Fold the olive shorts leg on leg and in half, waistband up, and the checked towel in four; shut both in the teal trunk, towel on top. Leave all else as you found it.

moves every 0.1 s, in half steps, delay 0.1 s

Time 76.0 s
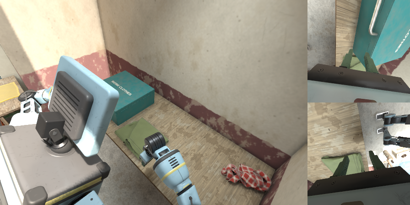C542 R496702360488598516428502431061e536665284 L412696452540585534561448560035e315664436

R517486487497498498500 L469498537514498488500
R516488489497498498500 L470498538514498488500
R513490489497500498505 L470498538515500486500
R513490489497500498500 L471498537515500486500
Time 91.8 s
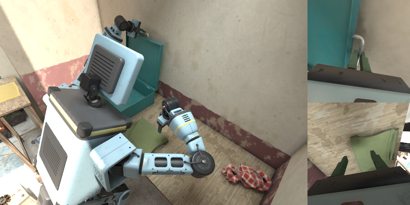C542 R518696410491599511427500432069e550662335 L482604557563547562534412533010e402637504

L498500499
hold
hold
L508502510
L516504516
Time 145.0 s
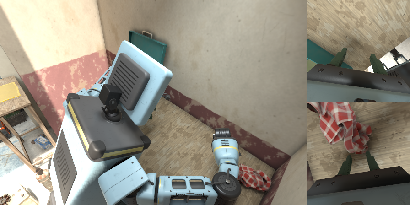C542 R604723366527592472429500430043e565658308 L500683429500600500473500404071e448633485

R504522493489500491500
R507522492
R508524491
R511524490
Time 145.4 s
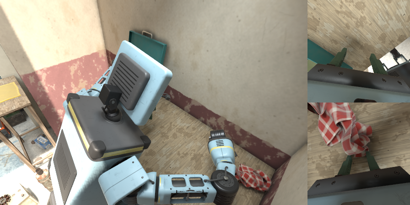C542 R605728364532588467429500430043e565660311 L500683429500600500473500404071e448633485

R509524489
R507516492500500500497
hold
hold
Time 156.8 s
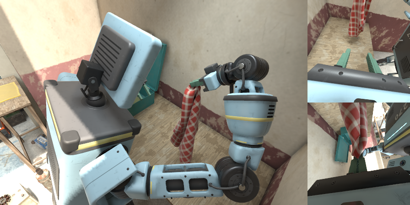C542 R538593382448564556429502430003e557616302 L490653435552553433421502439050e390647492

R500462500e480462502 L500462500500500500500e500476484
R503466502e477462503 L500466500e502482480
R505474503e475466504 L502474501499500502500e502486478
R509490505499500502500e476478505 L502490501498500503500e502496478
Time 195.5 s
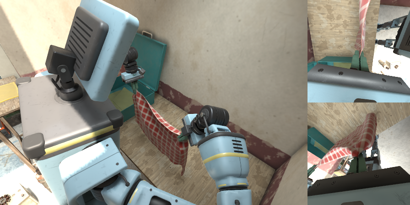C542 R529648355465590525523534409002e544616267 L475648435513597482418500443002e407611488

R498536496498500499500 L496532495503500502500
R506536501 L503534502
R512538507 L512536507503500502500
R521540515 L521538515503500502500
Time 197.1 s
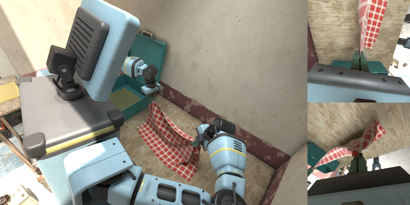C542 R554681371468591524525533409002e548629283 L499679451505599491418499443002e424623484

R542532527502500492500 L542532527504500500500
R540530526501500494500 L539530525
R537528524501500494500 L537528524503500502500
R535526523502500492500e503504527 L535528523e531504483
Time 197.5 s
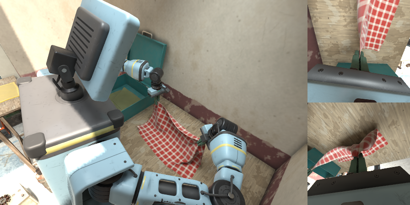C542 R563687377472592526527533410002e549632291 L508686457504600493418500443002e431627481

R535528523504500493500e503504527 L533528522503500502500
R535526523504500493500 L533526522504500500500
R533526522502500492500 L532526521504500500500
R533524519502500489500 L532524521503500502500
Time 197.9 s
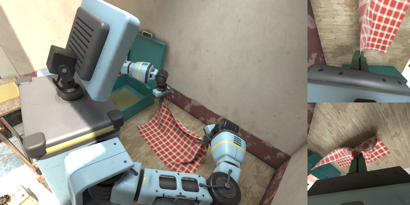C542 R569693382475593528528534410002e550633297 L515691462503600496418500443002e438628478

R530522520503500490500 L532524521503500502500
R530522520503500490500 L530524520503500502500
R530522520503500490500 L530522520503500502500
R528522519503500490500 L530520520504500500500
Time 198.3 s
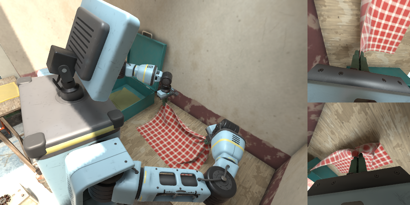C542 R577699387483594530531534411002e549636303 L522697467501600498418499443002e445631473

R528520516503500490500 L528518516504500500500
R517510510502500492500 L515512509
R505502503
hold
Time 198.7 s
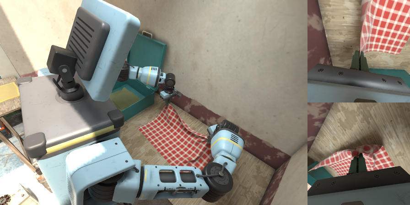C542 R581702390488594532533534412002e549637307 L527701470500600500418500443002e451633468

hold
hold
hold
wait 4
R496506491499500497500 L488506493502500497500
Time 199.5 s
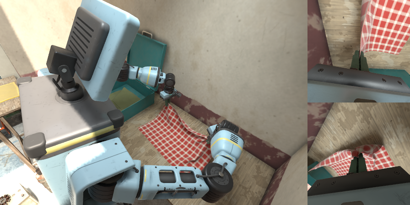C542 R581702390488594532533534412002e549637307 L527700470500600500418500443002e451633468

R491512481499498495500 L475512487505500491500
R486514476499496495500 L468512483506500490500
R485512475499496495500 L466510482506500490500e461496530
R483510474499496495500 L469508482506498490500
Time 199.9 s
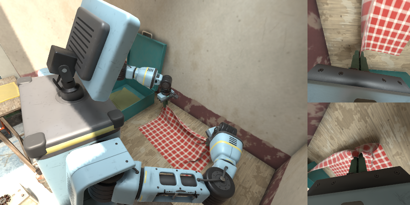C542 R580704386491594531535533412002e549638302 L522702468505600504418506443002e445634473

R482506475 L467504481506498490500
R479502476498498496500 L466502480508500491500
R476502474498498496500 L466500480508500491500
R476500474498496496500 L464500479511498490500
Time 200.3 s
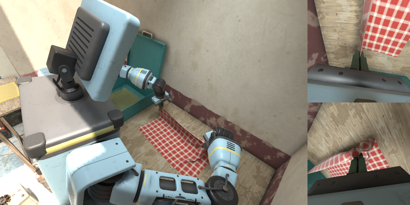C542 R576705381493595530538531413002e549638295 L515704463513599510420516443002e436633478

R474500473498496496500 L464500479512498491500
R472500472498496496500 L465500477512500491500
R471502471498496496500 L465500477513500489500
R471504471500496496500 L462504478516500489500e483500509
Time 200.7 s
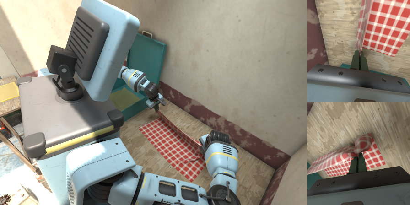C542 R570705375496596529541528413002e548637288 L508704459519596518422527444002e430633481

R468508472500496496500 L462510478517498487500e485504505
R465514472500496496500 L463514476516500484500
R467518473500496496500 L463520476516500484500
R469524474500496496500 L465524477515500486500
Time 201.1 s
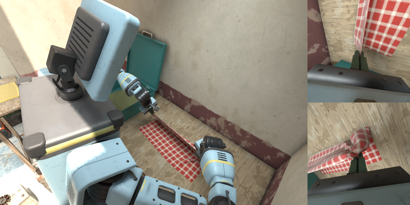C542 R564706369498596529544527414002e546636280 L501705454527592529425539447002e426634482

R469524477500496496500 L469524477514500488500
R473522479500496496500 L474522480514502488500
R476522481501496498500 L475522483512502488500
R478524482501498498500 L476524486511502490500
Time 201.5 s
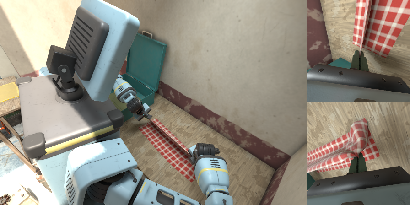C542 R556712363501596529548525416002e544638274 L493711448538583541430554454002e425641481

R479528485501498498500 L479526485510502492500
R479530485501496498500 L480528486510500492500e504524489
R483530485 L482528487509500493500e504524489
R484530488501498498500 L486530489506502494500e502524489
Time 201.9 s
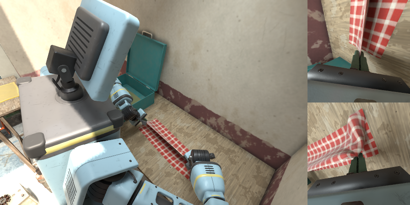C542 R552717360501595530550526417002e542640271 L489716445543578545433561458002e425647479

R486530492 L486530492506502494500
R491518495501500498500 L491518495
hold
hold
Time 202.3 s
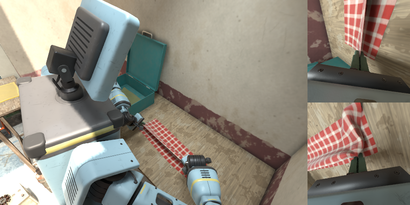C542 R549723358502595531551526418002e541642270 L485722443547574549435566462002e425651477

hold
hold
hold
R503504495499492502500 L498502499501500498500
R503508490499486502500 L497506498503500499500
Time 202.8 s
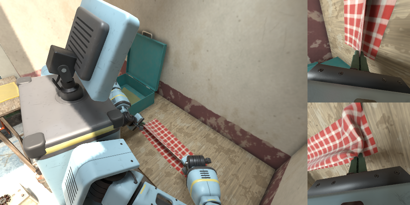C542 R549724358501595531552526418002e541642270 L485722443547574549435566462002e425651477

R504512486498482503500 L492512498504500498500
R505514484497478505500e505492503 L490512497504500498500
R506514482497474505500 L490514497505500499500
R507514481498474503500 L490514497505500499500
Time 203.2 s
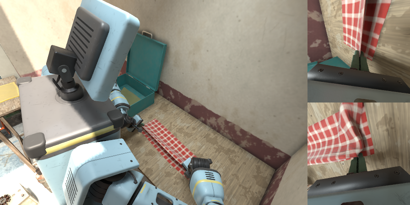C542 R550726355494596529563526427002e541641270 L484724442548572551436568464002e425653476

R508514479498476503500 L489512498504500498500
R507514481495478504500 L491512499504500498500
R507512481495480504500 L490512501505500499500
R508508482496484502500 L489512503
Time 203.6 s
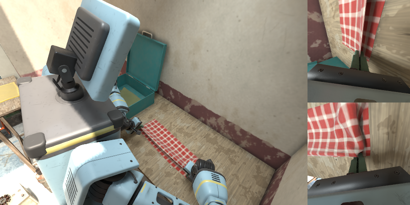C542 R550729351485596525574527439002e542641271 L483727441550569552437570466002e425656475

R508504486499492502500
hold
hold
hold
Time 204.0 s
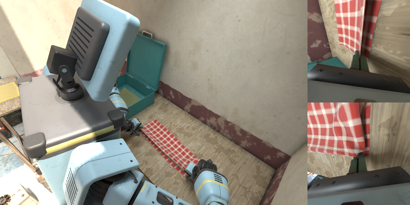C542 R550730350482595524578529444003e542641271 L482728440550569552437571467002e425657474

R502502489
R497502489 L497502510
R493502489 L498504511
R490502489
R489502491498502499500 L499502509
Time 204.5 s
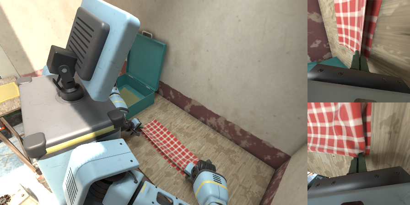C542 R549730350482595524578529444002e542642271 L482728440550569552437571467002e425657474

R491502492 L500502507
hold
R500500496
hold
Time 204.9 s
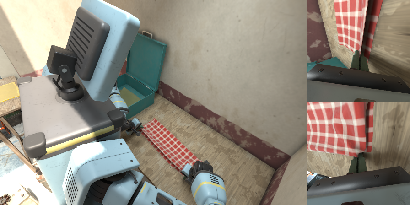C542 R546731349483596524578528444002e541642270 L483729441550569553437571467002e425658474

hold
R502500497498502499520 L502496508503500499514
L506492510
L505494508
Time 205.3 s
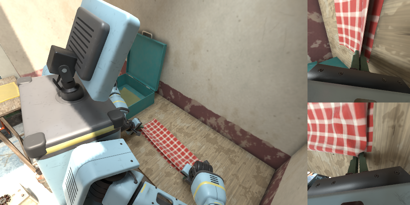C542 R546731349483596524578528443006e541642270 L483728441550569553437571468002e425657474

R502500497 L502496501
R508500482502500501500 L487498495
R515502467503500502500 L477498488e497502498
R515502463504502505500 L474498485e498504499
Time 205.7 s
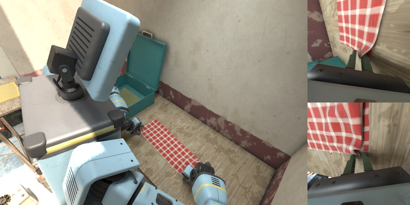C542 R548731346483596524577528443022e541641268 L481727441550568554437571468016e425657474

R515502467 L476496486e497506498
R511502474502504501500 L478498487e497508498
R510498483500506500500 L484492488500498500500
R504494489498506499500 L486490485496498502500
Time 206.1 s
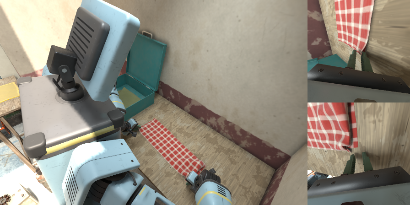C542 R551731340482595526576531442022e539640263 L477727439550568554437571468016e424658474

R503484495498506499503 L489482484492496502503
R502470497498508496500 L492472486489492503500
R502462497496510495505 L495468485485490505503
R501458498494510494500 L499464486481488505500
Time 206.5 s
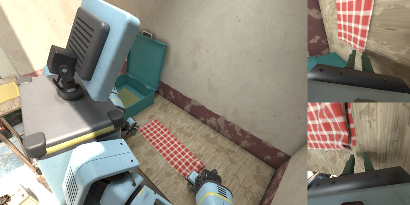C542 R552727338485596525572528437028e538637261 L474722435546573551438567460022e423658474

R500458500493512496500 L503464488481488505503
R500460504493510496500 L505466491482488503500
R500462507495510497504 L510468492482488503503e502480508
R502462513495510497500 L512468491482486503500
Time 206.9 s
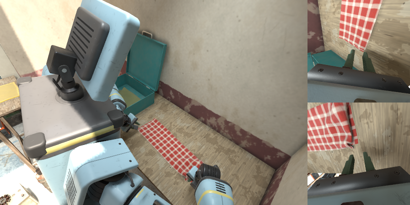C542 R552718338491597522568522430032e537634258 L475714432540581544440559446028e422655476

R503462518492510498503 L512468491481484505504
R503464527489508498500 L512470491479484504500
R504462533489508498500 L516468493478482501504
R504462537491510499500e523488539 L517470494477482500500
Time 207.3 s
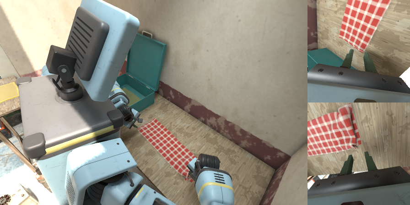C542 R552709343494598516563517424035e539632261 L478707430533588535446548431036e423652478

R502460540490510501505 L520470493476482502504
R504460544488510500500 L523468493476480502500
R505464543488508500500 L525470494477480500500
R502476529 L515482498485488498500
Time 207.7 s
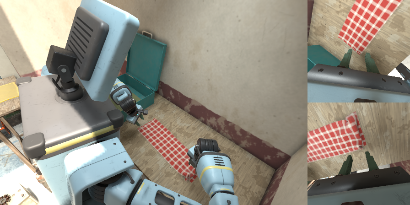C542 R553701352495599509557510419040e544630271 L482700428529593523458534416040e423649479

hold
R498500499500500500500
hold
R497502501 L506500501500498500500
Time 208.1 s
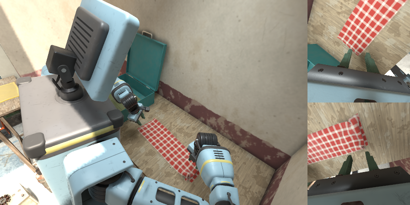C542 R553698354495600507556509418040e546629276 L484699428529594520461530413040e422649479

R486504512502500497500 L533502510497488505500
R471506522503498490503 L563502519494476510503
R466510526504498489500 L577502522493472512500e554492479
R466510526504498489500 L577502522491472511500
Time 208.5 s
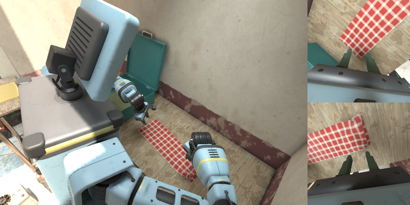C542 R549699358500600509557507418043e546630277 L493699431522596520470526408043e427649477

R465510528504498489500 L574502520490472508500
R465510528503498490500 L570504516490472508500
R466512526504498493500 L565504513491472507500
R470512524504498493500 L560504508491472507503
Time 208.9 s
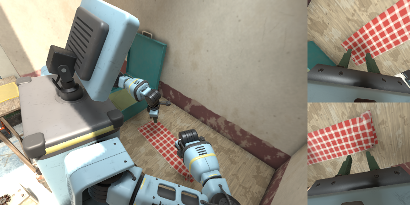C542 R541702364507599512559505420043e547633281 L508699435511598516490517402043e438648472

R470512527502498492503 L555506502492474505500
R470514527502498492500 L548506498492476505500
R472514528502498492500 L540506491495476504500
R475514527503498495500 L535506484495476504500
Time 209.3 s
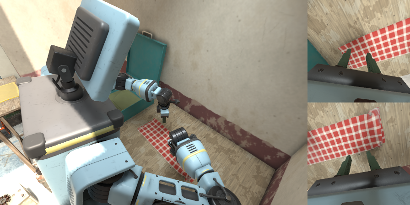C542 R535704368512598514560504420046e548636287 L519701436505599511506511401046e448648465

R476516525502498497500 L528508480494476503500
R476518525500498496500 L525510478494476503500
R475518527500498496500 L524512475495478501500
R477518528502498497503 L522516474495480501503
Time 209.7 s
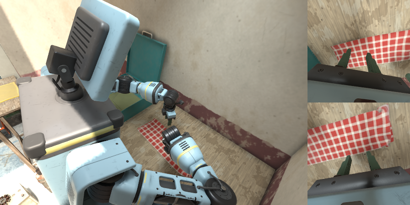C542 R529708375516597516562502421046e548640295 L526702431499600507526506404046e455649457

R478518526502500497500 L522520474496480502500
R479520524500500496500 L522522474496478502500
R479522524500498496500 L522524474496480500500
R480522526 L522528474496480500500
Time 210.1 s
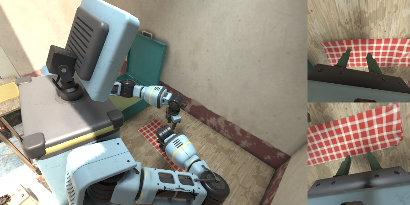C542 R524712380519597517562501422049e547644302 L531707426497600503541504409049e460651450

R480524526501500498500 L521530473495480501500
R482526527502500497500 L521532473496482500500
R483526525 L521534473497482501500
R483524525501498498500 L519534472497482501500
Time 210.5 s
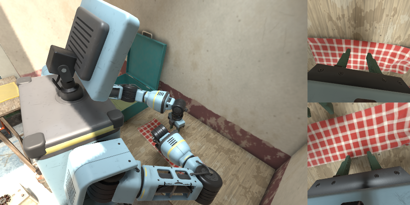C542 R520718386521596517563501422049e545648310 L536714420496600499554501416049e463653441

R485526526 L517536471497484501500
R486526524 L516534472498486499500
R492516514 L510520483500492500500
L503506495
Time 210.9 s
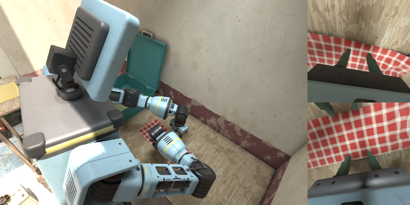C542 R516723391521596518563500423049e542652316 L540721414496600496563500423049e467655432

hold
R500500500
R500502500 L500502500
R500506500 L501506498
R501510498498500499503 L503512495500500500503
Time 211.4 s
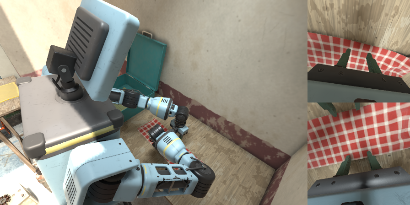C542 R516724391521596518563500423049e542653316 L540722414496600497564500423049e468655430

R501516498 L506516494
R501518498500500500500 L505518496
R501520498 L504520493
R502518497 L506520494
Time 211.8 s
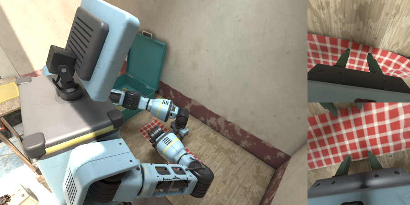C542 R516726391522596517563500423052e541654317 L541724413496600497564500423052e469655427

R500516496 L505518496
R501514498 L505512496
R500508500 L502508497
R500502500
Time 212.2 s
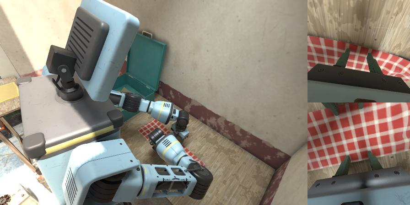C542 R517730390521596517563500423052e541656316 L542729412496600497564500423052e470654421

hold
hold
R500502500 L500502500
R500506500 L500506500
hold
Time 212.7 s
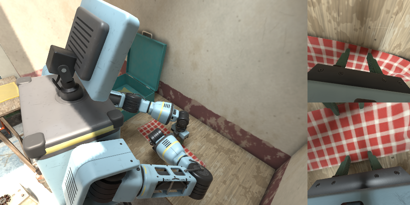C542 R517731390521596517563500423052e541656316 L542729412496600497564500423052e470654421

hold
hold
hold
R500504500 L500504500
R500506500 L500506500
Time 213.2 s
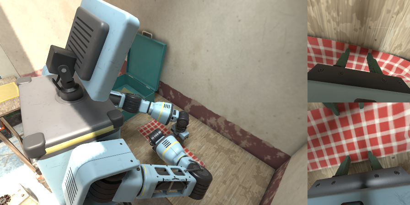C542 R517732390521596517563500423052e541656316 L542730412496600497564500423052e470654420

R500506500
hold
hold
L502504501
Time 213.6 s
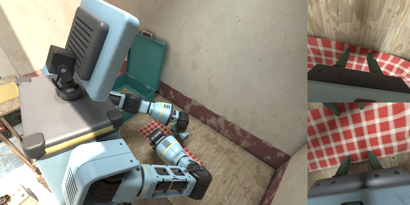C542 R517732390522596517563500423052e540656316 L542731412496600497564500423052e471654419

L502508501
Le503496502
hold
hold
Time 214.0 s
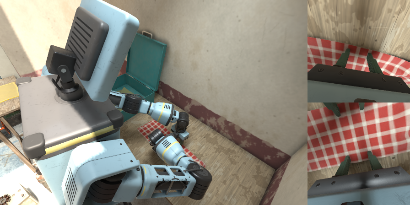C542 R517732390522596517563500423052e540656316 L542731412496600497564500423052e471654419

hold
hold
Le502494501
hold
Le502490504
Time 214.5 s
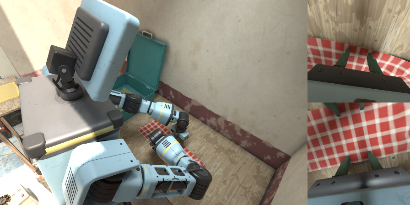C542 R517732390522596517563500423052e541657316 L542731412496600497564500423052e471653419

hold
L499504502e503492502
L499508502e502494497
L499510502e502498492
